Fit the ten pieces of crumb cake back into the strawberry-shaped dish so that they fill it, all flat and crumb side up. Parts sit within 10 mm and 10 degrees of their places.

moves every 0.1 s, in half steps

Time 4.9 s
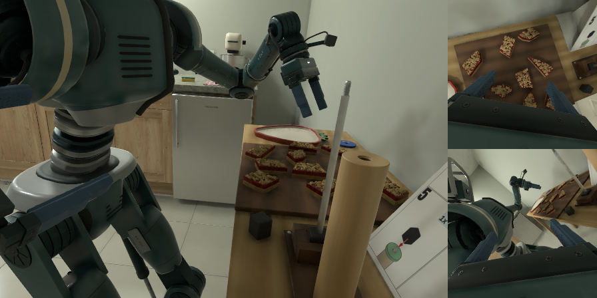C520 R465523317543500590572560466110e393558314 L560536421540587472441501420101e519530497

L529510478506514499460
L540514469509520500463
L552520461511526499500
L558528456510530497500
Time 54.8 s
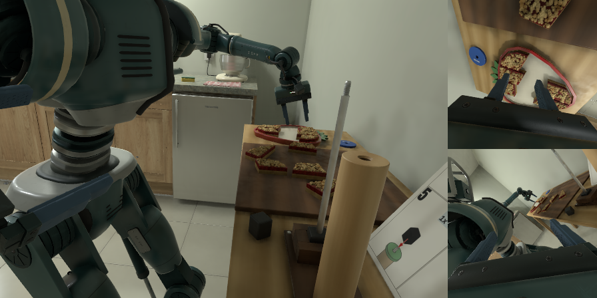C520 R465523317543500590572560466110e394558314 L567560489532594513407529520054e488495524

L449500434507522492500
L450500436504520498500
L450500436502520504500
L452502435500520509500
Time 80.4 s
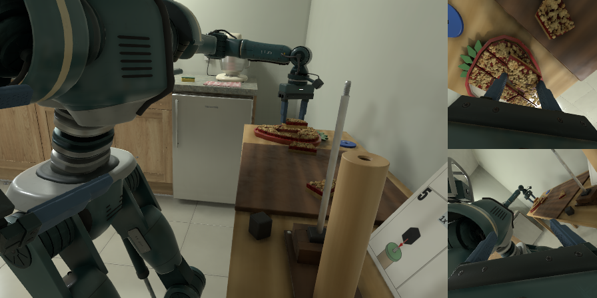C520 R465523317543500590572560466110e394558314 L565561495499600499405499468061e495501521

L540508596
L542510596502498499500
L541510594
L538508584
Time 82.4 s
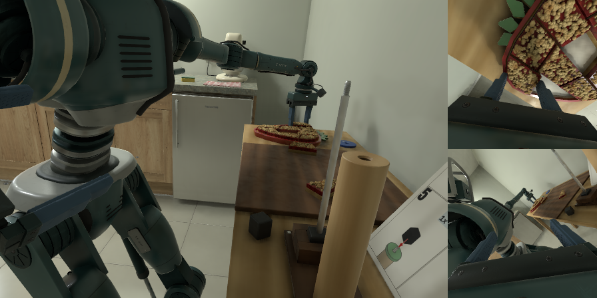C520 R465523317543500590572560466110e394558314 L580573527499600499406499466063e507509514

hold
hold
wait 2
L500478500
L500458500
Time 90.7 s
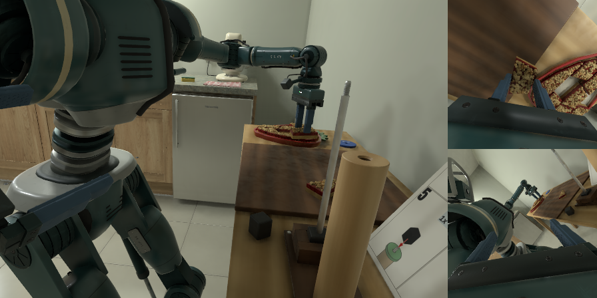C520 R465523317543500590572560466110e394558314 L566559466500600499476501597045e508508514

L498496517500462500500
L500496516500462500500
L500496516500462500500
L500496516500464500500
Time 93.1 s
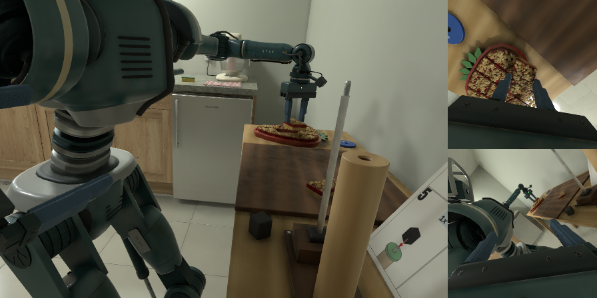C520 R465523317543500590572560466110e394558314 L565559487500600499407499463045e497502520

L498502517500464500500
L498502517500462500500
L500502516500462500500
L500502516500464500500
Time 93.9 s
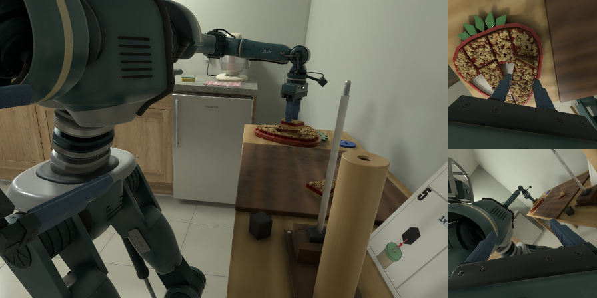C520 R465523317543500590572560466110e394558314 L564560495500600499442499419045e494500522

L500504516501464502500
L498504517501464502500
L497504515500462500500
L499504514500464500500
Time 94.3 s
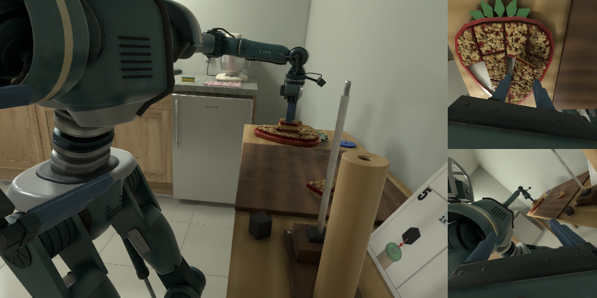C520 R465523317543500590572560466110e394558314 L564561498499600499467498406045e493499522

L499504514500468500500
L500504513500472500500
L500502509500480500500
L498502505500488500500
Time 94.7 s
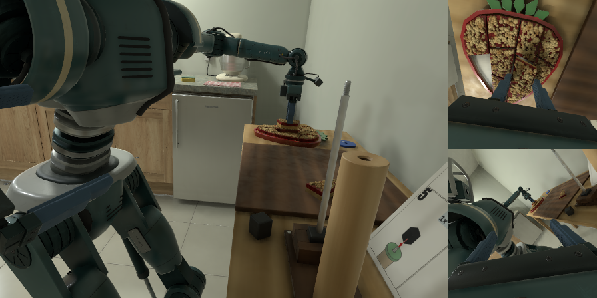C520 R465523317543500590572560466110e394558314 L564562500499600498484498401045e492499522

L499500503502494499500
L500500500
L502500499500500500500
hold
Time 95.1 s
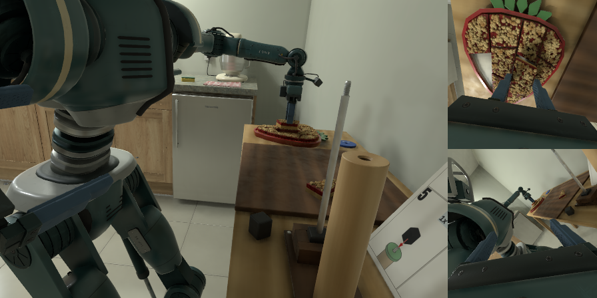C520 R465523317543500590572560466110e394558314 L564562501499600499486499401045e492499522

hold
L498504501
L496510502500498500500
L498512501
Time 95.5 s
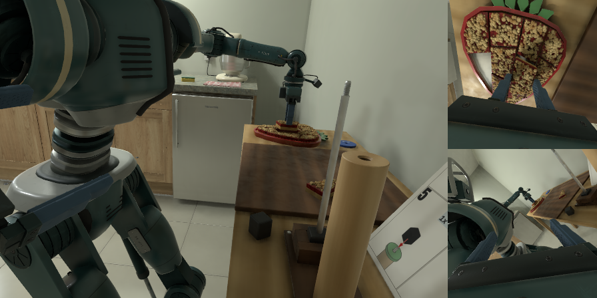C520 R465523317543500590572560466110e394558314 L563564501499600499487499401045e492499522

L500512500
L500514500
L500516500
L500518500
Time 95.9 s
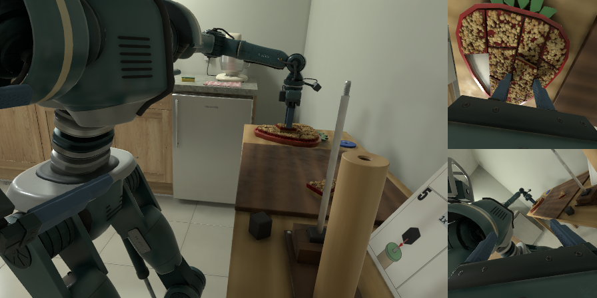C520 R465523317543500590572560466110e394558314 L563566501499600499487499401045e492499522

L501520502
L501516502
L500512500500500500514
L500508500500500500506
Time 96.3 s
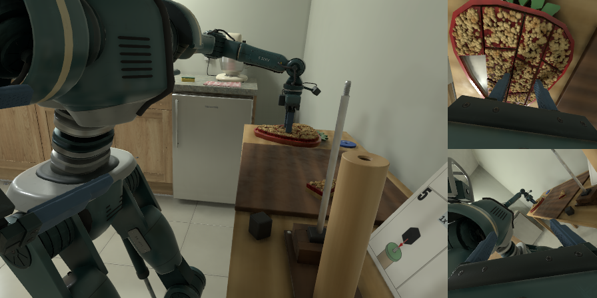C520 R465523317543500590572560466110e394558314 L563570501499600499487499401055e493500522

hold
hold
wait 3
L498482501
L499462498
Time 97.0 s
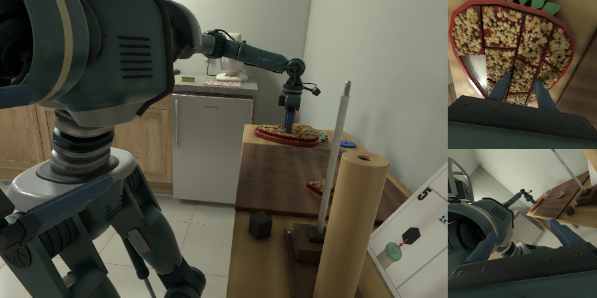C520 R465523317543500590572560466110e394559314 L563570501499600499487499401051e493500522

L500450496501502497500
L500452491501506497500
L500464484503510496500
L501476477503516494500
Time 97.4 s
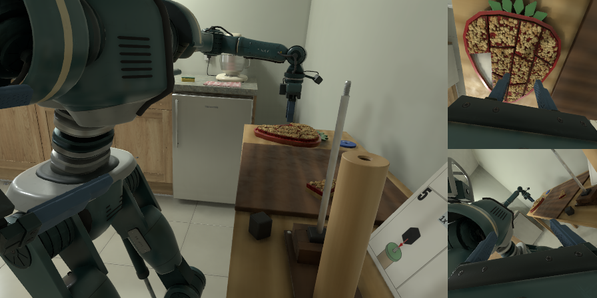C520 R465523317543500590572560466110e394558314 L563560500501600499484500401051e491498523

L501488468506522490500
L502496461507528487500
L501500454509532486500
L500500450509534486500
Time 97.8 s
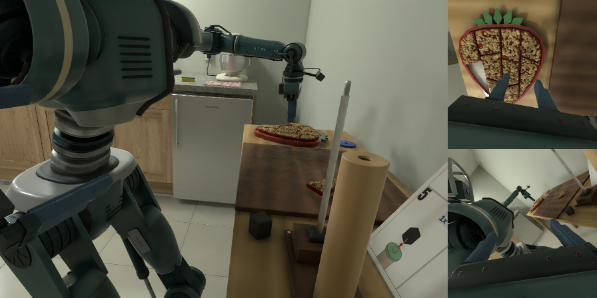C520 R465523317543500590572560466110e394558314 L564558492509600503467506406051e490497523

L502500449509534486500
L500500450509534486500
L500500450509534486500
L502500449510534488500
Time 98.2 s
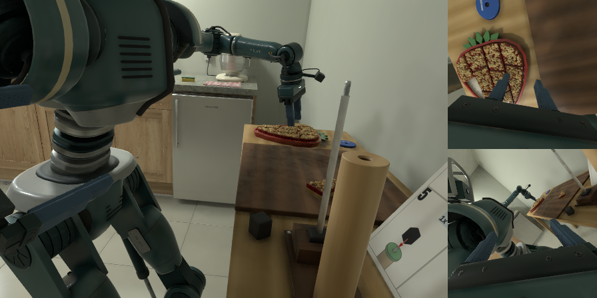C520 R465523317543500590572560466110e394558314 L564558480522597506443519420051e492498522

L501500447510534488500
L500502448510534490500
L500500450509532491500
L500500450507532492500
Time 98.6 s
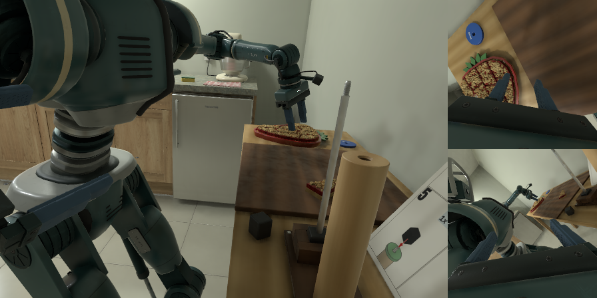C520 R465523317543500590572560466110e394558314 L564558469532594507427529439051e495502521

L500500450508532494500e523510492
L500502450508534494500
L502500449508534494500
L500502450509532495500
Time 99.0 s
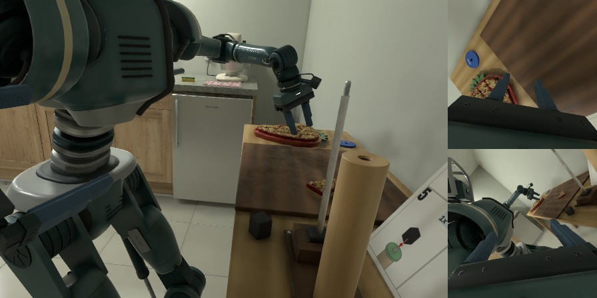C520 R465523317543500590572560466110e394558314 L564558458538592503416536460051e500505519

L500500448508532498500
L500500448508532498500
L502500449508532498500
L502500449507534501500
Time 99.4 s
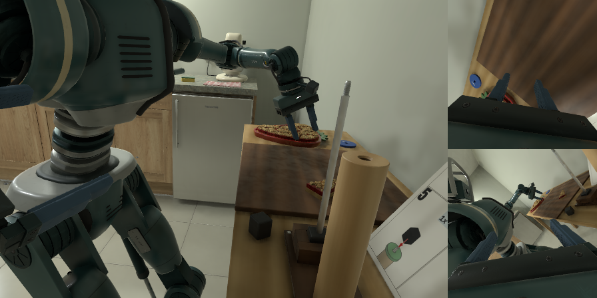C520 R465523317543500590572560466110e394558314 L564558448540591500410540481051e507509514

L500500450508534502500
L500500450508532502500
L502500449506532503500
L502500449507532505500
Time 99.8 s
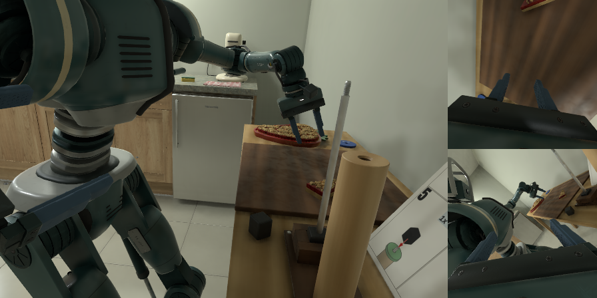C520 R465523317543500590572560466110e394558314 L564558436538592495408538510051e514513508

L500500448508534507500
L500500450509534509500
L500500450509534509500
L500500450509532509500
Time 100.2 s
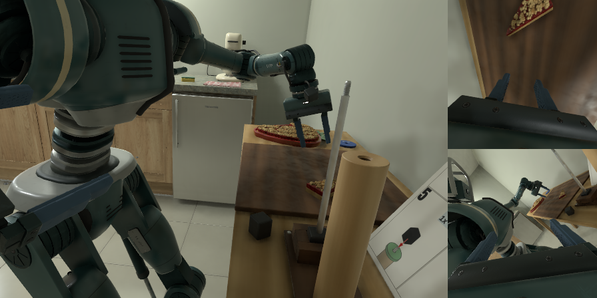C520 R465523317543500590572560466110e394558314 L564558425531595492412532535051e522516500

L500500448507532510500
L500500448508534511500
L500500450508534511500
L502500449508534511500
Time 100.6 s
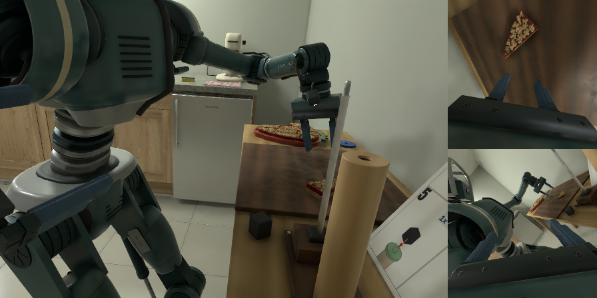C520 R465523317543500590572560466110e394558314 L564558414521597492422522558051e530517489

L500500450509534513500
L500500450509534513500
L500504450509534513500
L500508450509532513500
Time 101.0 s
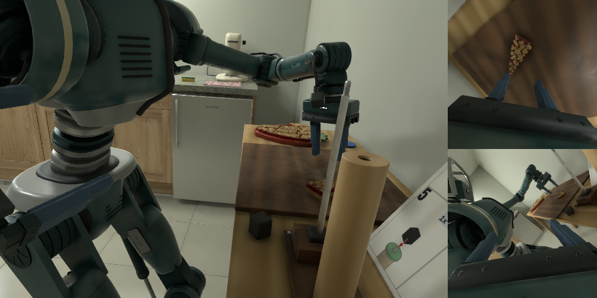C520 R465523317543500590572560466110e394558314 L564558403510599495438510578051e537517477

L502512456508530514500
L501516463506526511500
L499520473505518509500
L500520482503512505500
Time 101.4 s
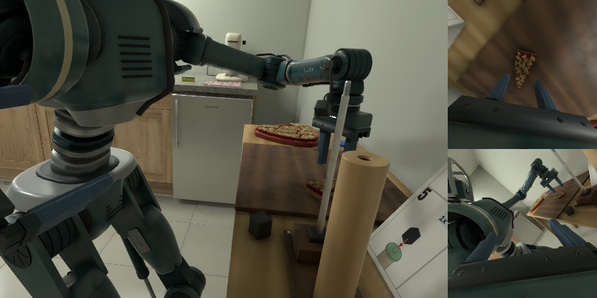C520 R465523317543500590572560466110e394558314 L564561395500600499453501588051e540518466

L501514493
hold
L500500500
hold
L500502500
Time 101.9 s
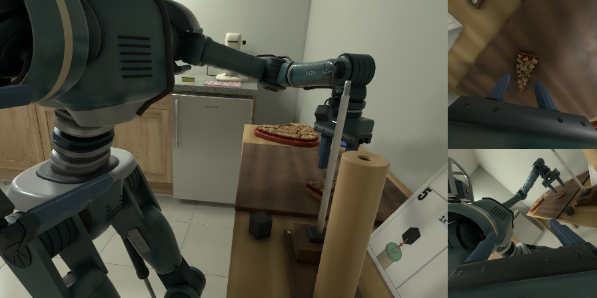C520 R465523317543500590572560466110e394558314 L564563394499600499456500590051e540518465

L501516502
L500532504
L499532503
L500522500
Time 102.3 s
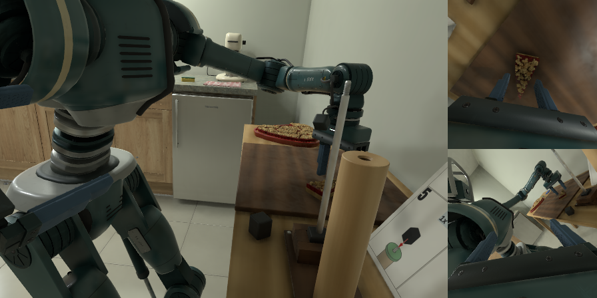C520 R465523317543500590572560466110e394558314 L564568394499600499456500590051e539520465

L500512500
hold
hold
L500500500502500499495
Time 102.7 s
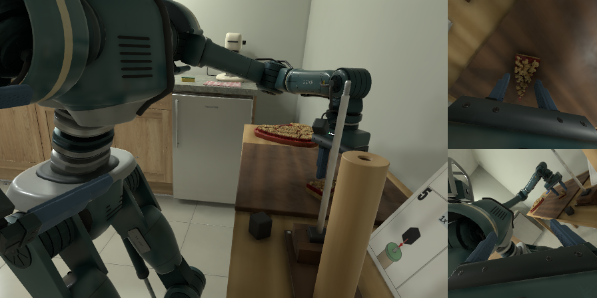C520 R465523317543500590572560466110e394558314 L564570394499600499455501590051e539521466

hold
L500500500500500500495
L500500500500500500495
L500500500500500500495
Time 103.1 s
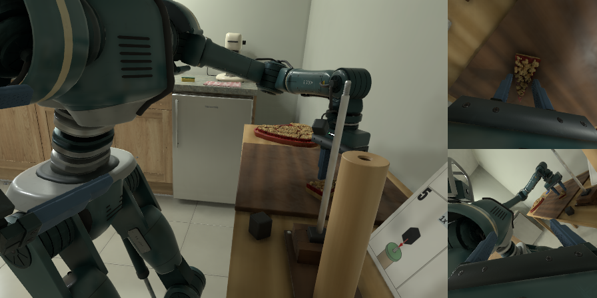C520 R465523317543500590572560466110e394558314 L564570394500600500455500590041e539521465

L500500500500500500495
L500498500500500500495
hold
hold
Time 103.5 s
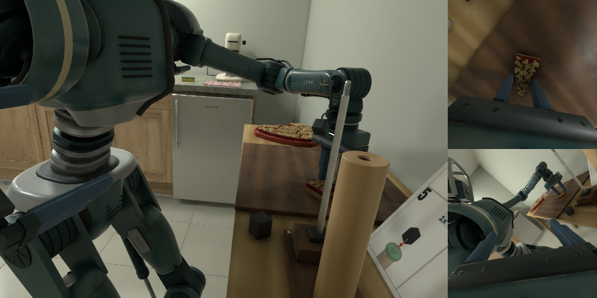C520 R465523317543500590572560466110e394558314 L564570394500600500455500590037e539521465

L502486499500500500495
L502470499
L499460498
L498460501
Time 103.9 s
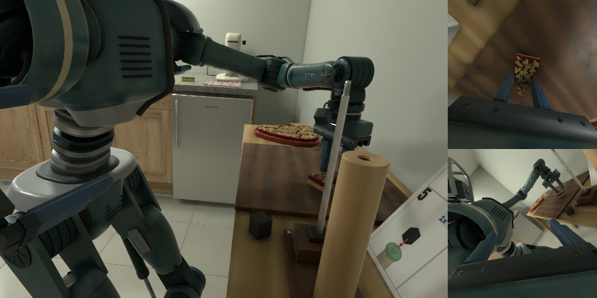C520 R465523317543500590572560466110e394558314 L564563394500600500456500590037e540519465

L500474500
hold
L500500500
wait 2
L499498507498496501500
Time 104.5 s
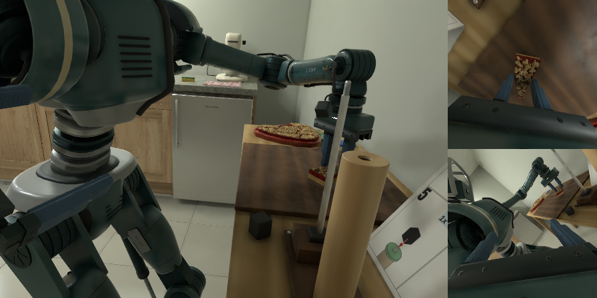C520 R465523317543500590572560466110e394558314 L564561394500600500456500590037e540517465

L500498518498490501500
L498498530500482500500
L498496542501474502500
L498494551501468502500
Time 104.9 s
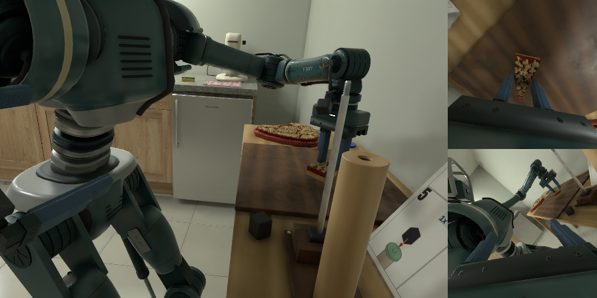C520 R465523317543500590572560466110e394558314 L564561399500600500447500585037e539517471

L498494560500464500500
L497494563500462500500
L498494564500460500500
L498496564500460500500
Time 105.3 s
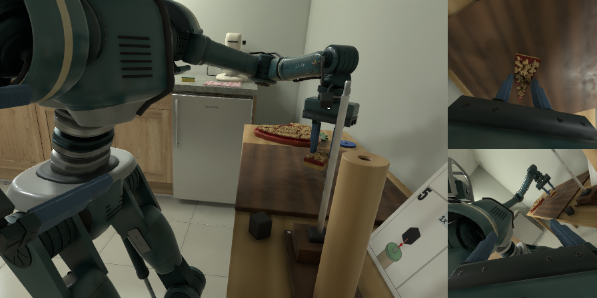C520 R465523317543500590572560466110e394558314 L564559414500600499423500564037e534517482

L497496563500462500500
L497496563501462502500
L498496564501462502500
L498496564500462500500
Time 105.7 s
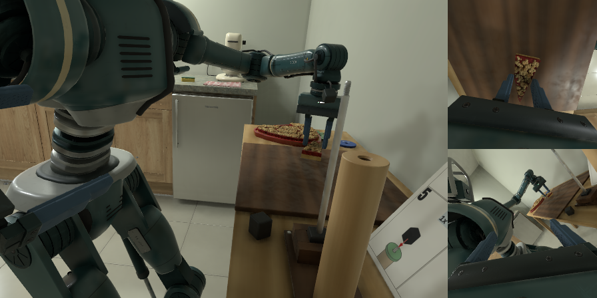C520 R465523317543500590572560466110e394558314 L563559428499600499408499539037e528515493

L497496563500462500500
L497498563500460500500
L499498562500460500500
L498498564501462502500
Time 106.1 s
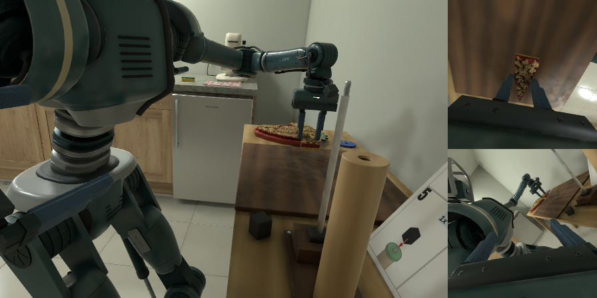C520 R465523317543500590572560466110e394558314 L563558440499600499401500514037e520513503

L497498563501462502500
L497498563500462500500
L498500564502462499500
L498500564502462499500
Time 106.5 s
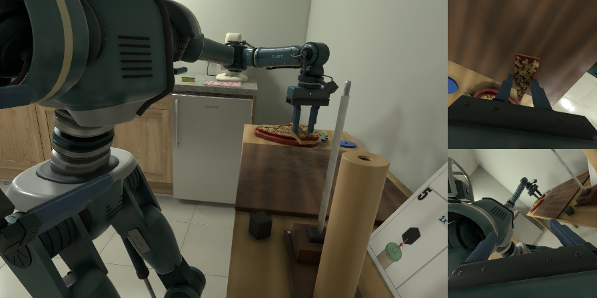C520 R465523317543500590572560466110e394558314 L562558455499600499402499482037e512510511

L497500563500462500500
L497500563500462500500
L498500564500460500500
L498500564500460500500
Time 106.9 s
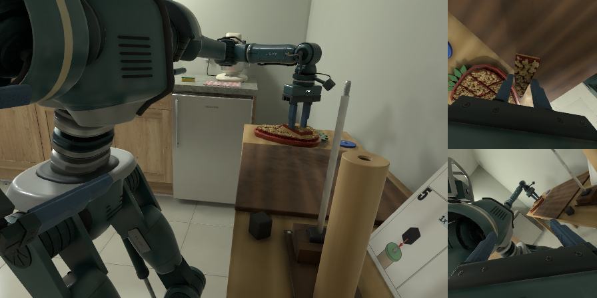C520 R465523317543500590572560466110e394558314 L562558469499600499411499454037e504506517

L498502564500462500500
L497502563500462500500
L497502563500462500500
L496502565500462500500
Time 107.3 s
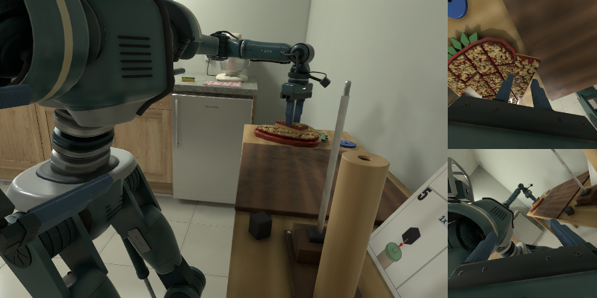C520 R465523317543500590572560466110e394558314 L562558481499600499426499433037e497501520

L496504565500462500500
L497504563501462502500
L497504563503462501500
L498504564502460499500
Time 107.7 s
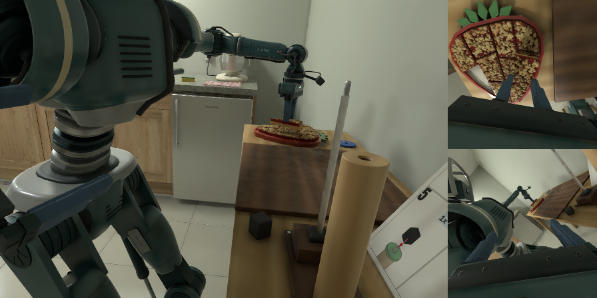C520 R465523317543500590572560466110e394558314 L561559496499600499451499413037e491498523

L497504563500460500500
L497504563500462500500
L498504564500462500500
L497504563500462500500
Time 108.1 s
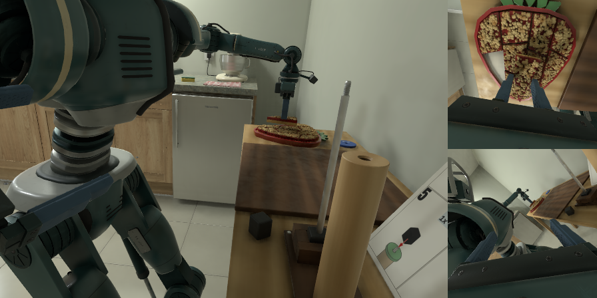C520 R465523317543500590572560466110e394558314 L561561510499600499479498402037e488495524

L496506561502462499500
L498506556502466499500
L498504547500472500500
L498504535500480500500
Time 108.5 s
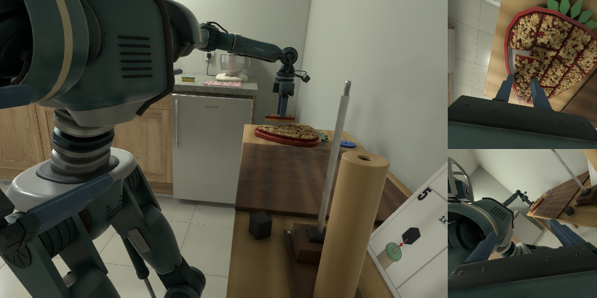C520 R465523317543500590572560466110e394558314 L560562522499600499504499400037e486494524

L499502523500486500500
hold
L501500502
hold
L500500500
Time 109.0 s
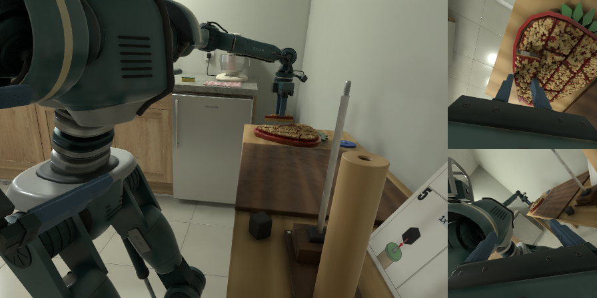C520 R465523317543500590572560466110e394558314 L560562525499600499510499401037e486494524

hold
L500506500
L501514502
L501520502
L500522500
